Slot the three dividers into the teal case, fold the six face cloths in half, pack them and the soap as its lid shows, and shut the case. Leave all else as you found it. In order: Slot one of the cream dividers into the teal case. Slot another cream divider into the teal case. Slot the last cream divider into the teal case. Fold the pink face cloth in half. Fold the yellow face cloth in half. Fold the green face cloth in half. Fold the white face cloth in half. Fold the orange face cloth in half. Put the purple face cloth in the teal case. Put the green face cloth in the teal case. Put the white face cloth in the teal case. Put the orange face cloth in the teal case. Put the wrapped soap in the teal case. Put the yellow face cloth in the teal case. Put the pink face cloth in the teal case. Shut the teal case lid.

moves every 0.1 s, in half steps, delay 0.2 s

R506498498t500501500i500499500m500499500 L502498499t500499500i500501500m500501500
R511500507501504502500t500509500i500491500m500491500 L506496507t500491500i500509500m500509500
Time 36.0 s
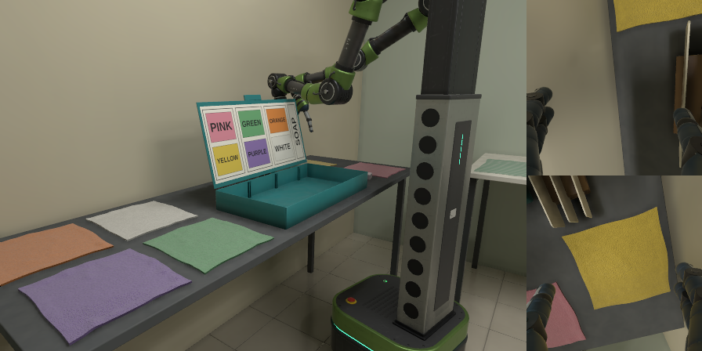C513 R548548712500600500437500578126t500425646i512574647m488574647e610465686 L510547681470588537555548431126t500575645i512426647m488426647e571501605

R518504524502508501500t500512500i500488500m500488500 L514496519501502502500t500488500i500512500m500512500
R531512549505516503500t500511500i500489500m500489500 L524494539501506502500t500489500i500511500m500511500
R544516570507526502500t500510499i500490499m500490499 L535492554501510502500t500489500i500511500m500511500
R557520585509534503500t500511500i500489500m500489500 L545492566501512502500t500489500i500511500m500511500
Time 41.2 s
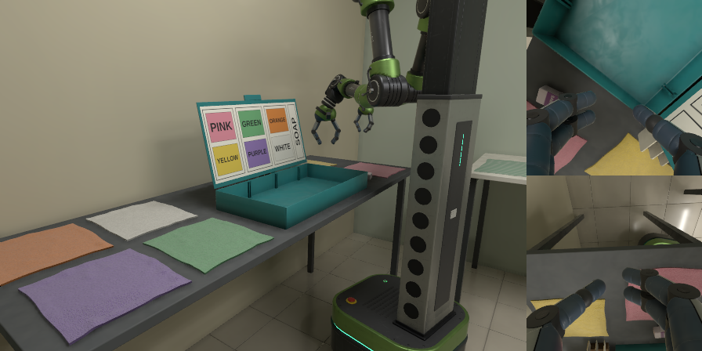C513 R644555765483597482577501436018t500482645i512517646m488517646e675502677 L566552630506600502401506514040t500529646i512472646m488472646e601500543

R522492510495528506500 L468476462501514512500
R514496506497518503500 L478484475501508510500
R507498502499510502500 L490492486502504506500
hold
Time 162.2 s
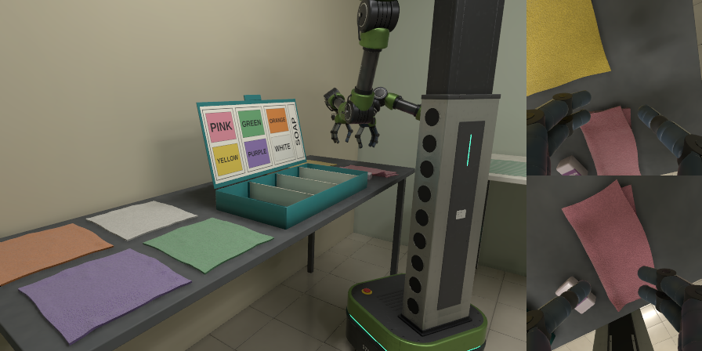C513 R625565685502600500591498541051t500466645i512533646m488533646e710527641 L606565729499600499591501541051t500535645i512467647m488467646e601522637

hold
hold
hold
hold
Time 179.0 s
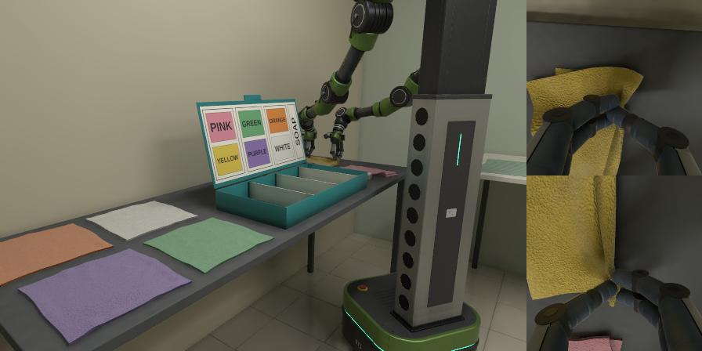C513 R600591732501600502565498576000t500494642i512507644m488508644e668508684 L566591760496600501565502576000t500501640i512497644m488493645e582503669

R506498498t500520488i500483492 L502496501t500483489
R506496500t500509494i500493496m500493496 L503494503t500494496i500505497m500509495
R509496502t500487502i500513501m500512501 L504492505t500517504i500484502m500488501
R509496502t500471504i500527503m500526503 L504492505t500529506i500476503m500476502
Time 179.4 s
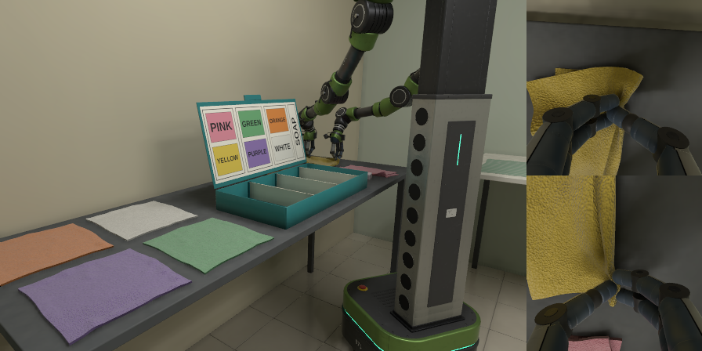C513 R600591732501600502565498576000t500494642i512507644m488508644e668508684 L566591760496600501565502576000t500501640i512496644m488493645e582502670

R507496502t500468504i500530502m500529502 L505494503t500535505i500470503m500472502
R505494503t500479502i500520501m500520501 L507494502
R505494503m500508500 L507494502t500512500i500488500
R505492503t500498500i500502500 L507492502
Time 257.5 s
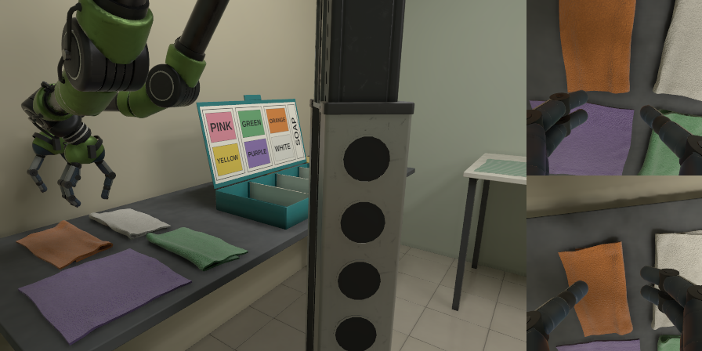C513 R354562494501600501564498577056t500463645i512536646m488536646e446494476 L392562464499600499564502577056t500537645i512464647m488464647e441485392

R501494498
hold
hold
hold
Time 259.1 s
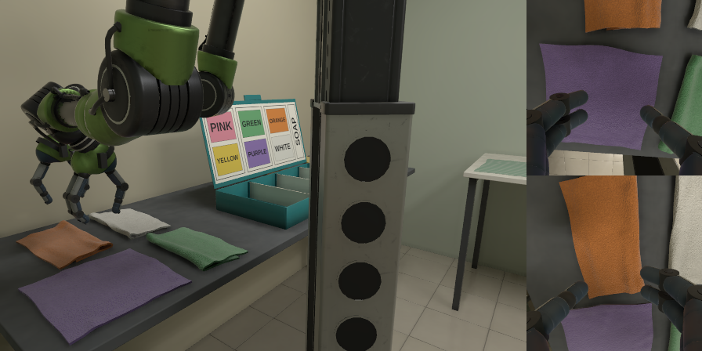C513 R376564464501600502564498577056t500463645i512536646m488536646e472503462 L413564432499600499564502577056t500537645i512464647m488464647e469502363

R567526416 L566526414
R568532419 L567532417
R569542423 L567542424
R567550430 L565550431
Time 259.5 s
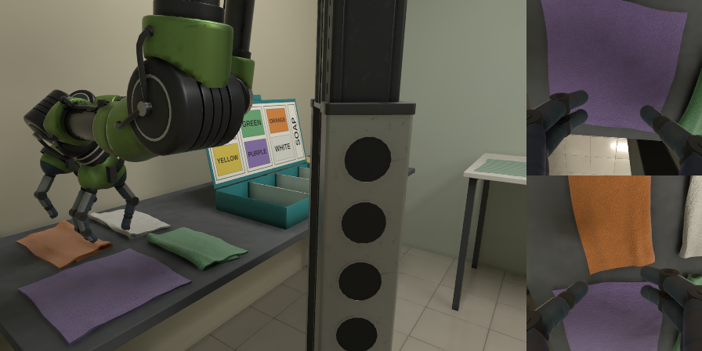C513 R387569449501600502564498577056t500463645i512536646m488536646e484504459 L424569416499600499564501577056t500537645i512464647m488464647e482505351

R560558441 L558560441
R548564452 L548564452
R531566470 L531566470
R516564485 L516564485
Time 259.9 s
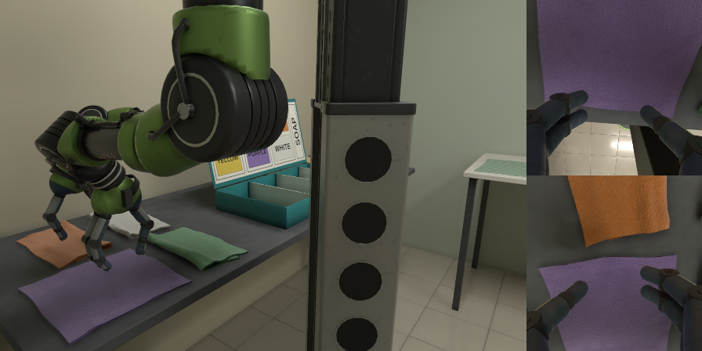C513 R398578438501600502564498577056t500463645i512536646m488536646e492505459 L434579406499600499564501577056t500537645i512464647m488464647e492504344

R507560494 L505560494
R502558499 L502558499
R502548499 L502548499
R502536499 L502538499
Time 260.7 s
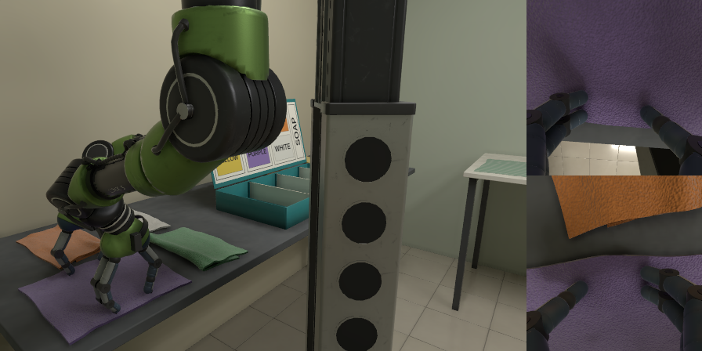C513 R400595436501600502564498577056t500463645i512536646m488536646e489505459 L436595404499600499564502577056t500537645i512464647m488464647e490504345

R502502501m500500501 Li500501500m500501500
Rt500502501i500498501m500498501
Rt500509499i500493500m500493500 Lt500492499i500507499m500506499
Rt500518496i500486498m500486498 Lt500483497i500513498m500513498
Rt500524493i500481496m500481496 Lt500477495i500518497m500518497
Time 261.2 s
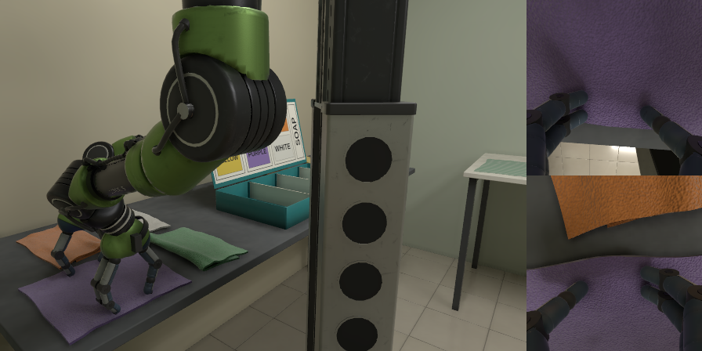C513 R400595436501600502564498577054t500464645i512536647m488536647e489505459 L436595403499600499564502577055t500537645i512464647m488464646e490504345

Rt500516496i500485497m500486497 Lt500483496
Rt500506500i500492499m500492499 Lt500492499i500509499m500509499
Rt500499503 Lt500499501
Rt500494503i500502501m500502501 Lt500504502i500499501m500499501
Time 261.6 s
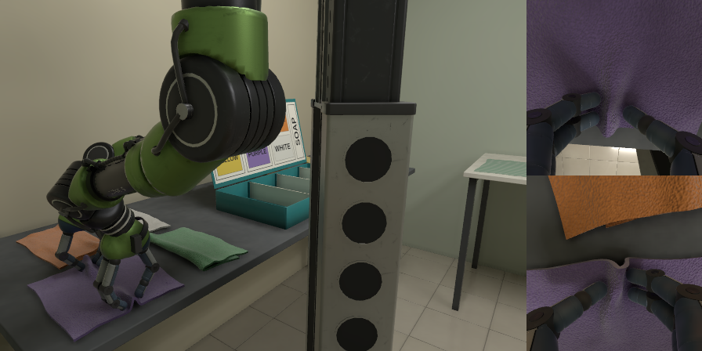C513 R400595436501600502564498577018t500485641i512519644m488520644e489505459 L436595403499600499564502577020t500516641i512479644m488479644e490504345

Rt500488503i500508502m500507502 Lt500511503i500493502m500493502
Rt500484503i500512502m500511502 Lt500516503i500489502m500489502
Rt500485502i500512502m500511502 Lt500515503i500489502m500489502
Rt500487502i500510501m500510501 L502502499t500513502i500489501m500489501
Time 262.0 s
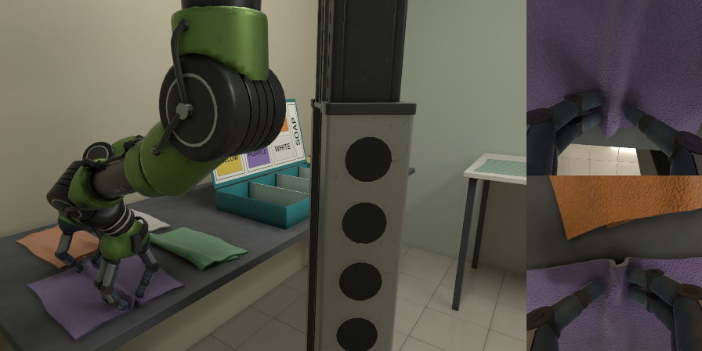C513 R400595436501600502564498577031t500477644i512524645m488524646e489505459 L436595404499600499564502577030t500524644i512476646m488476645e490504345

Rt500489501i500508501m500509501 Lt500511502i500490501m500491501
Rt500491501 Lt500510501m500492501
Rt500496501i500503501m500503501 Lt500504501i500497501m500497501
Rt500508499i500495499m500494499 Lt500495500i500505500m500504500
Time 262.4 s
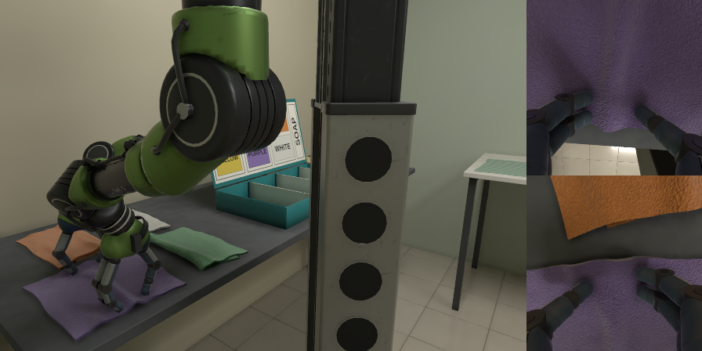C513 R400595436501600501564498577049t500466645i512533646m488533647e489505459 L436595404499600499564502577047t500532645i512468646m488468646e490504345

Rt500519495i500486497m500486497 Lt500486497i500511498m500510498
Rt500528490i500479494m500478494 Lt500479494i500517496m500517497
Rt500522493i500482496 Lm500515497
Rt500509499i500491499m500490499 Lt500492498i500509499m500509499
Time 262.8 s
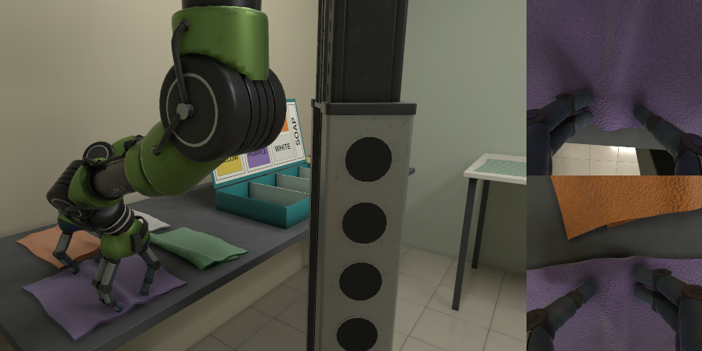C513 R400595436501600501564498577031t500477643i512525645m488525645e489505459 L436595404499600499564502577036t500526644i512472646m488472646e490504345

Rt500498504i500498502m500498502 Lt500500502i500503501
Rt500496504i500502502m500499502 Lt500503503i500500501m500501501
Rt500491503i500507502m500505501 Lt500508503i500496501m500496501
Rt500485504i500512503m500511502 Lt500513503i500491502m500492502
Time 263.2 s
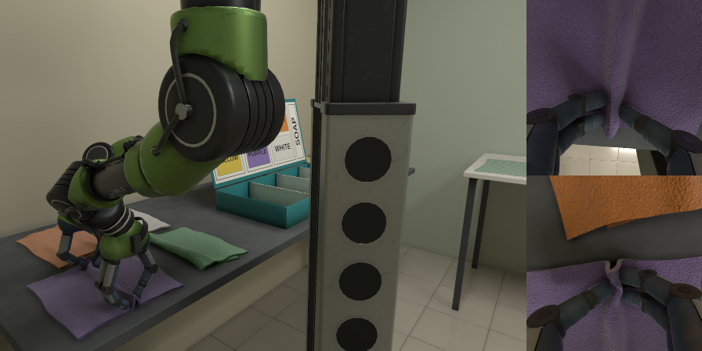C513 R400595436501600502564498577009t500488642i512514644m488515644e489505459 L436595403499600499564502577015t500514642i512482644m488482645e490504345

Rt500484503i500513502m500513502 Lt500514503i500490502m500491502
Rt500486502i500512502m500512502 Lt500513502i500490502m500490502
Rt500489502i500510502m500510502 Lt500511502i500491502m500491502
Rt500491501m500508501 Lt500510502m500492502
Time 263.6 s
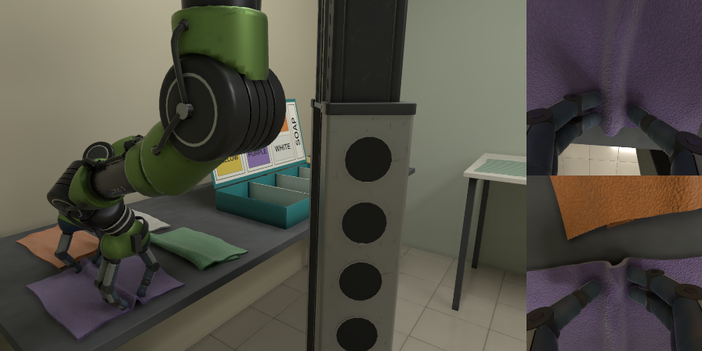C513 R400595436501600501564498577033t500475645i512525646m488525646e489505459 L436595404499600499564502577031t500524644i512476646m488476646e490504345

Rt500493501i500506501 Lt500509502i500493501m500492501
Rt500502500i500498500m500498500 Lt500500501i500501500m500501500
Rt500513497i500490498m500490498 Lt500493499i500506499m500506499
Rt500523492i500482495m500482495 Lt500487496i500512497m500511497
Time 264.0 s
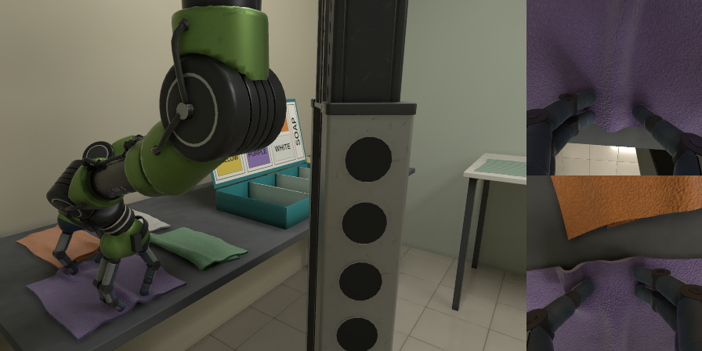C513 R400595436501600501564498577041t500470645i512529647m488529646e489505459 L436595404499600499564502577039t500528645i512472647m488472646e490504345

Rt500527489i500478493m500478493 Lt500483495i500514497m500514497
Rt500519493i500483495m500483495 Lt500480493i500516496m500516496
Rt500506500i500493499m500492499 Lt500489497i500510498m500510498
Rt500499503i500498501m500497501 Lt500497500i500505499m500505499
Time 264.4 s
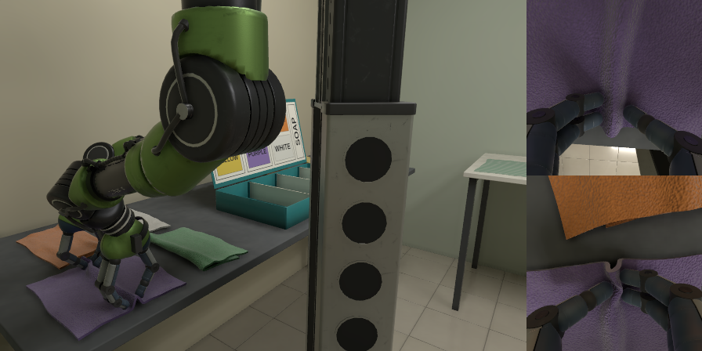C513 R400595436501600502564498577000t500494637i512511642m488511642e489505459 L436595404499600499564502577011t500512641i512484644m488485644e490504345

Rt500496503i500501501m500501501 Lt500504503i500499501m500499501
Rt500489505i500506502m500506502 Lt500510504i500494502m500494502
Rt500485505i500510503m500510503 Lt500513504i500490503m500490503
Rt500487504i500510503m500510503 Lt500512504i500490503m500490503
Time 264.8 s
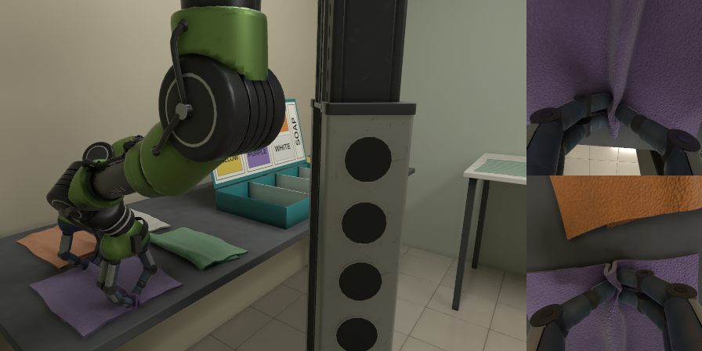C513 R400595436501600502564498577003t500491641i512511644m488511644e489505459 L436595404499600499564502577006t500511641i512488644m488488644e490504345

Rt500490503i500509502m500509502 Lt500510503i500491503m500491503
Rt500492503i500508502m500508502 Lt500509502i500492502m500492502
Rt500493502i500507502 Lt500509502i500493502m500492502
Rt500497501i500503501m500502501 Lt500504501i500497501m500497501
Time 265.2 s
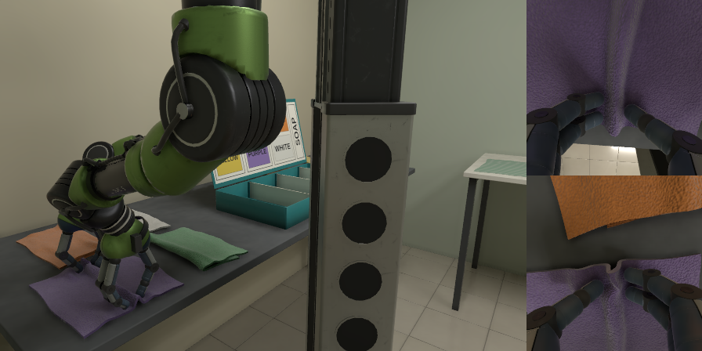C513 R400595436501600502564498577024t500479645i512521646m488521646e489505459 L436595404499600499564502577024t500521645i512480646m488480646e490504345

Rt500504499i500497499m500496499 Lt500495499i500504499m500504499
Rt500509497i500493498m500493498 Lt500487496i500511497m500511497
Rt500511496i500491497m500490497 Lt500480492i500516495m500516495
Rt500512495i500489497m500490497 Lt500479491i500518494m500517494
Rt500515493i500486495m500487495 Li500514495m500513495
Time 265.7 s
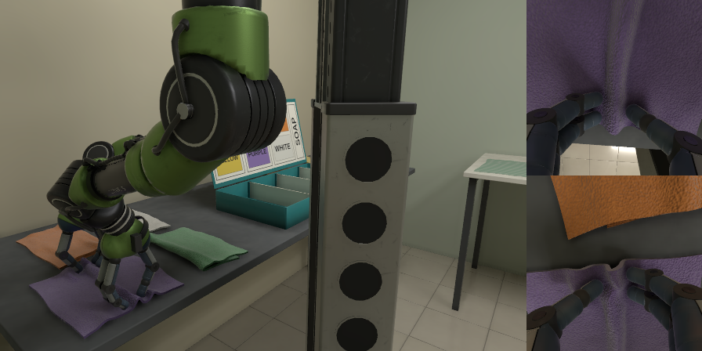C513 R400595436501600501564498577019t500483644i512519646m488518646e489505459 L436595404499600499564502577015t500515643i512483645m488484645e490504345

Rt500510496i500490497m500491497 Lt500494499i500506499m500507499
Rt500509497i500491497m500491497 Lt500496500i500505499m500505499
Rt500507498i500493498m500492498 Lt500496500i500504499m500505499
Rt500515493i500486495m500486495 Lt500492497i500508497m500508497
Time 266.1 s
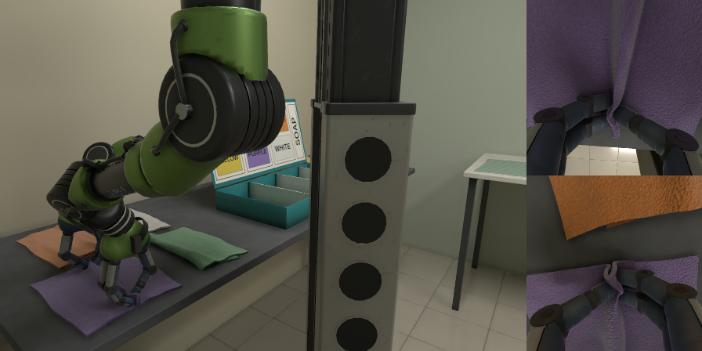C513 R400595436501600502564498577000t500493640i512510643m488510643e489505459 L436595404499600499564502577000t500508641i512490644m488490644e490504345

Rt500514493m500487495 Lt500493498i500507498m500508498
Rt500518490i500483493m500484493 Lt500486493i500514495m500514495
Rt500519489i500483492m500483492 Lt500480489i500518492m500519492
Ri500483492 Lt500479488i500519491m500519491
Rm500483492 Lm500519491
Rt500519489
hold
Ri500483492
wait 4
R500502500
hold
hold
hold
R502494499 L502494501
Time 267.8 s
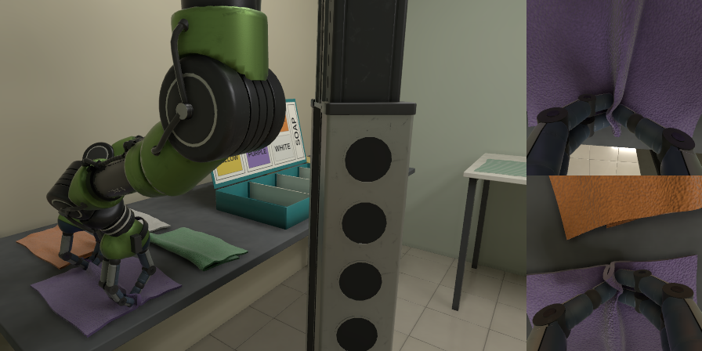C513 R400595436501600502564498577000t500494641i512509644m488509644e489505459 L436595403499600499564502577000t500506641i512492644m488491644e490504345

R502486499 L502488501
R502476499 L502476499
R502468501i500483492 L502468499
R502460501 L502458499
R502454501 L502454499
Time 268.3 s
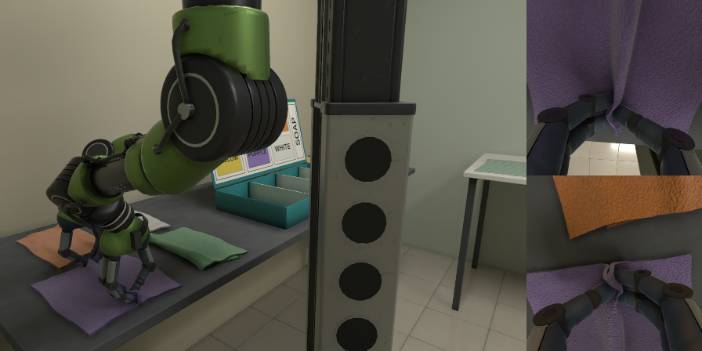C513 R399592436501600502564498577000t500494641i512509644m488509644e490505459 L436592404499600499564502577000t500506641i512492644m488492644e491504345

R501444502 L503446503501500502500
R502438506503500503500 L502440508
R503434512504500505500 L503434512503500503500
R505434515507500508500 L505434515503500503500i500519491
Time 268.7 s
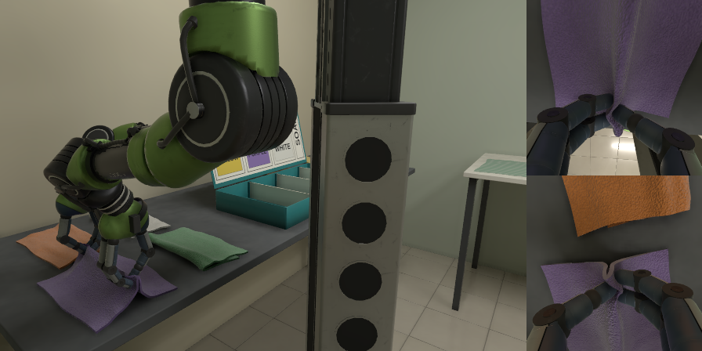C513 R400583437500600502564498577000t500494641i512509644m488509644e493505460 L436583404498600499564502577000t500506641i512492644m488492644e494504343

R503434518507500508500 L506434519503500503500
R504434520509500510500 L505436524504500505500m500519491
R502434522510500512500 L505436525506500505500
R505436524512500511500m500483492 L505436525506500505500
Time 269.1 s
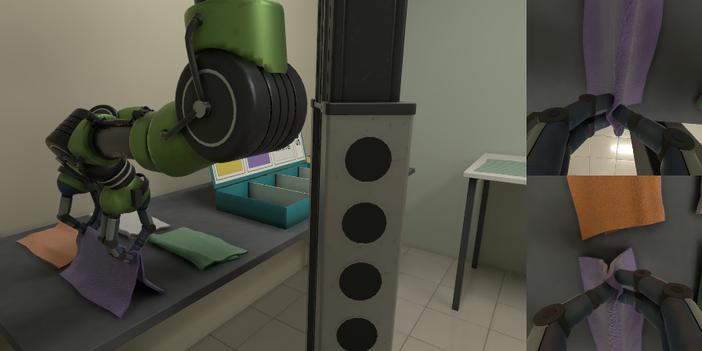C513 R400572440495600506564499577000t500494641i512509644m488509644e499504460 L437572407496600501564502577000t500507641i512492645m488492644e495504341

R505438524512502513500 L506436527506500507500t500479487
R505438524512502513500 L506436527504500507500
R505438525510500514500 L506438527504500507500
R505438525510500514500 L506438527506500505500
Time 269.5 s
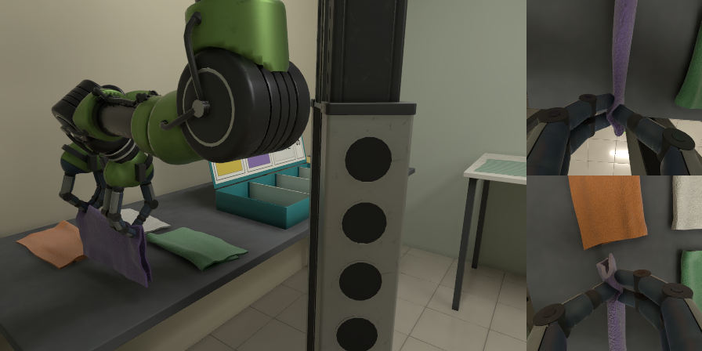C513 R400561444488598512564498577000t500494641i512509644m488509644e504504461 L437561412492600504564502577000t500507642i512492645m488492645e496504340

R505438525512500513500 L507438529506500507500
R503440524512500513500 L507440529506500507500
R504450520510500512500 L505450524
R503462516507500508500 L503462518503500503500
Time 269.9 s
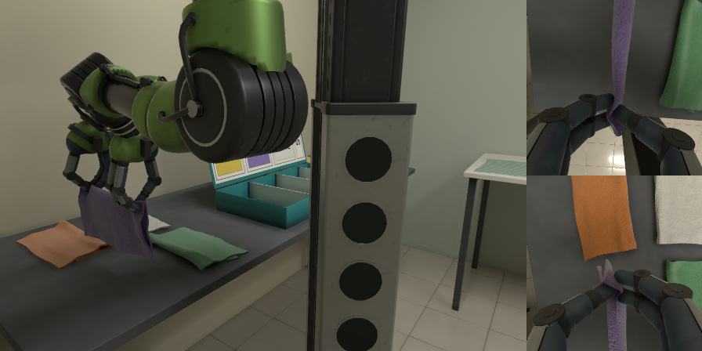C513 R401550449480596519564498577000t500494641i512509644m488509644e509503461 L438550417488599507563502577000t500507642i512492645m488492645e494504340

R503476510 L503478510
R501488504502500501500
L502496501502500499500
R502500499
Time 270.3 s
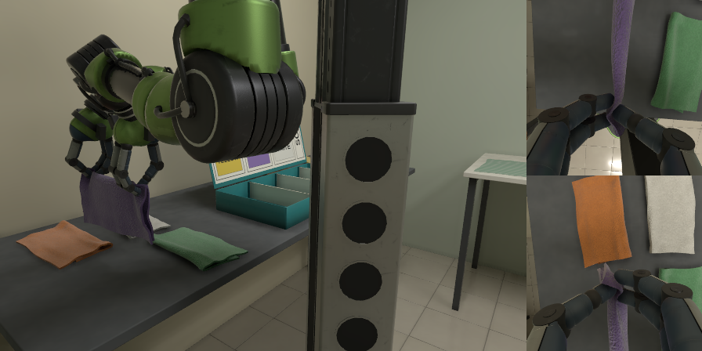C513 R401545451476595521564499577000t500494641i512508644m488509644e510502461 L438545420487599508563502577000t500507642i512492645m488492645e493504340

hold
hold
hold
L500500500
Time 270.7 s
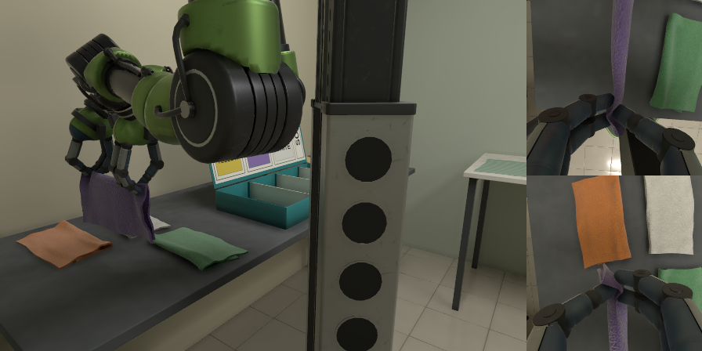C513 R401545451476595522564498577000t500494641i512508644m488509644e510502461 L438545420487599509563501577000t500507642i512492645m488492645e493504340

hold
hold
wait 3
B498498500
B495493500
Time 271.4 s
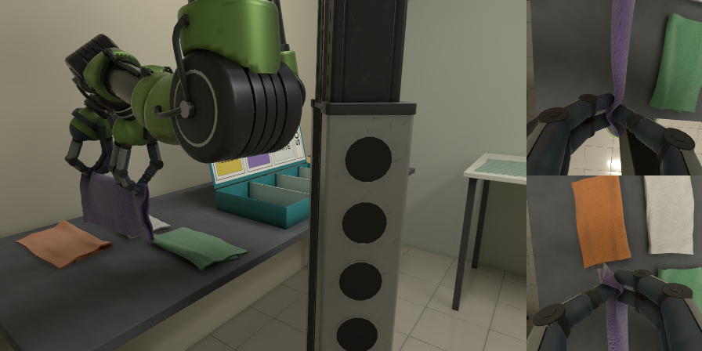C513 R401545451476595522564498577000t500494641i512508644m488509644e510502461 L438545420487599509563501577000t500507642i512492645m488492645e493504340

B491488500
B486483500
B482478500
B479473501
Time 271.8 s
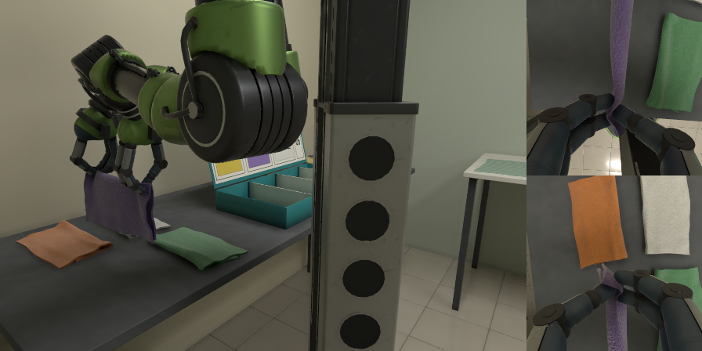C513 R404545455477595522564498577000t500494641i512508644m488509644e514502466 L441545423487599509563501577000t500507642i512492645m488492645e497504345

B476469501
B472465500
B469461500
B467457500
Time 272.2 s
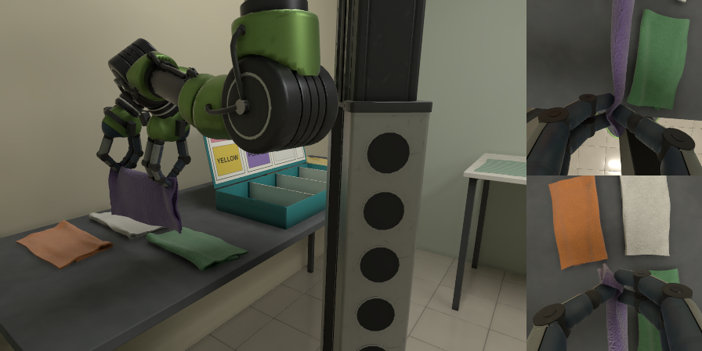C513 R415545467477595522564498577000t500494641i512508644m488509644e525502478 L452545436487599509563501577000t500507642i512492645m488492645e508504357

B464454501
B461451501
B459448501
B458446500
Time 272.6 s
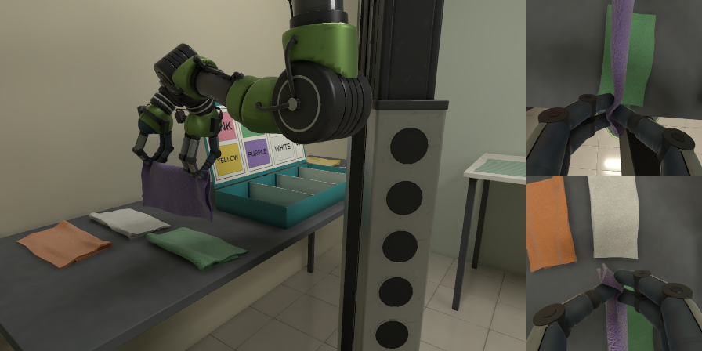C513 R431545486476595522564498577000t500494641i512508644m488509644e541502497 L468545455487599509563501578000t500507642i512492645m488492645e524504376

B456444500
B455442500
L502500501 B454441501
B454441501
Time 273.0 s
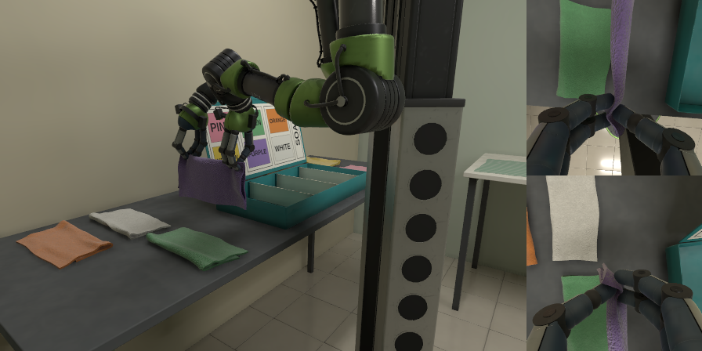C513 R451545509476595522564498577000t500494641i512508644m488509644e560502520 L488545478487599509563501578000t500507642i512492645m488492645e544504399

B454442501
B454442500
B454442500
B455443501
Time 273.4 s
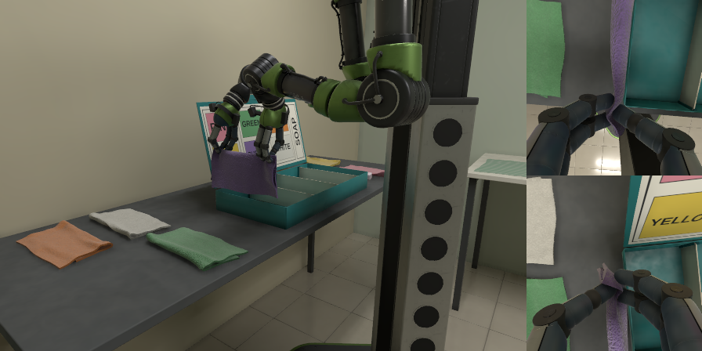C513 R471545533476595522564498577000t500494641i512508644m488509644e581502544 L509545502487599509563501578000t500507642i512492645m488492645e565504423

B457445501
B459447501
B460450500
B462453500
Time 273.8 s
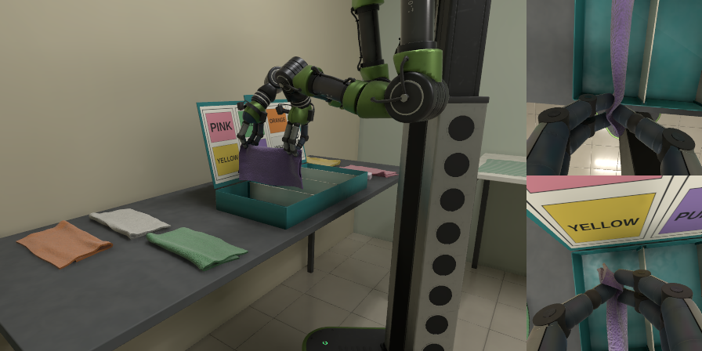C513 R491545556476595522564498577000t500494641i512508644m488509644e600502567 L529545525487599509563501578000t500507642i512492645m488492645e584504446

B465456501
B468459501
B471463500
B474467500
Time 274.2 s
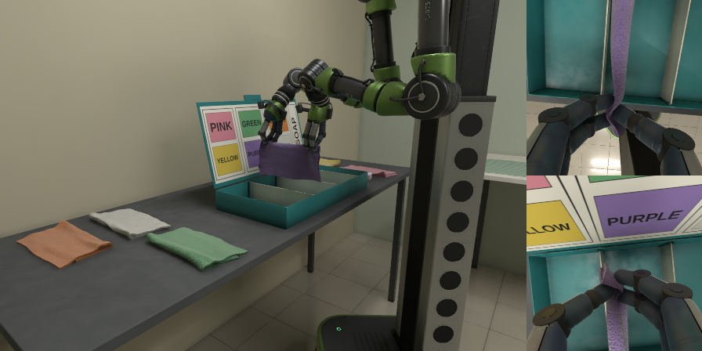C513 R505545572476595521564499577000t500494641i512508644m488509644e613502581 L543545542487599509563501578000t500507642i512492645m488492645e597504460

B478471500
B481476500
B485481500
B489486501
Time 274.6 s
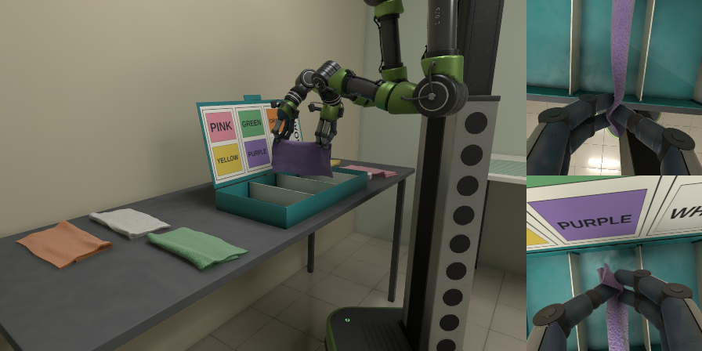C513 R517545587476595521564499577000t500494641i512508644m488509644e626502598 L555545556487599509563502578000t500507642i512492645m488492645e611504477

B493491500
B497496500
hold
hold
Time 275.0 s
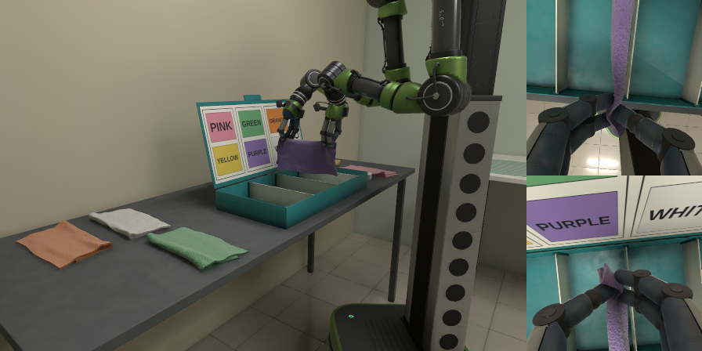C513 R521545591476595521564499577000t500494641i512508644m488509644e630502602 L558545560487599509563502578000t500507642i512492645m488492645e614504481

hold
hold
hold
hold
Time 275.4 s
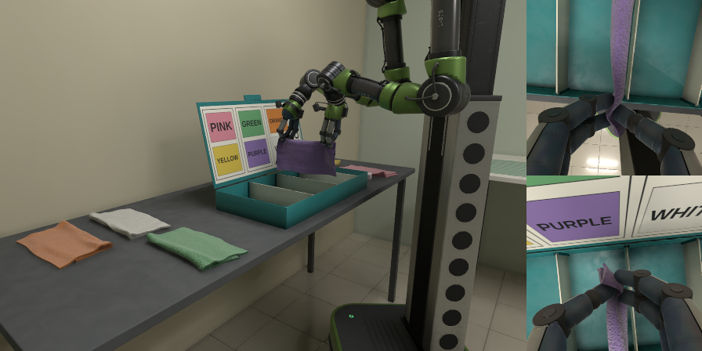C513 R520545590476595522563498577000t500494641i512508644m488509644e630502602 L558545559487599509563501578000t500507642i512492645m488492645e614504481

hold
hold
hold
hold
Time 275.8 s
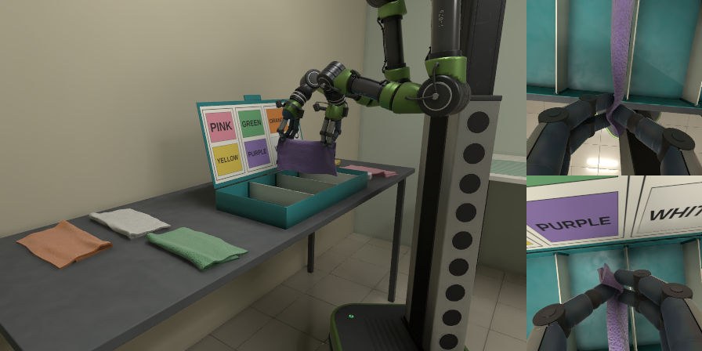C513 R520545590476595522563498577000t500494641i512508644m488509644e630502602 L558545560487599509563501578000t500507642i512492645m488492645e614504481

hold
hold
hold
hold
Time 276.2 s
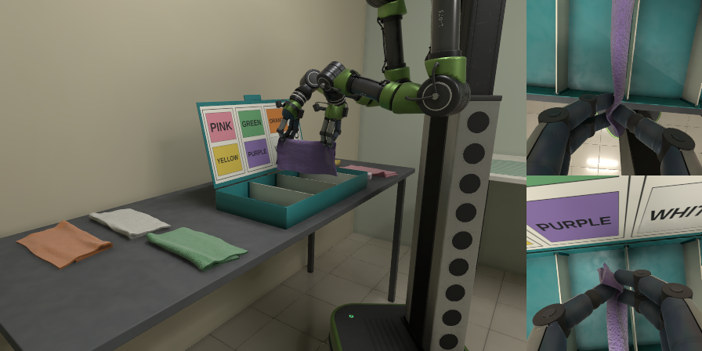C513 R520545590476595522563498577000t500494641i512508644m488509644e630502602 L558545560487599509563501578000t500507642i512492645m488492645e614504481

hold
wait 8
R493498492 L493500492
R482500482 L483500484
R466500470501500502500 L467500472
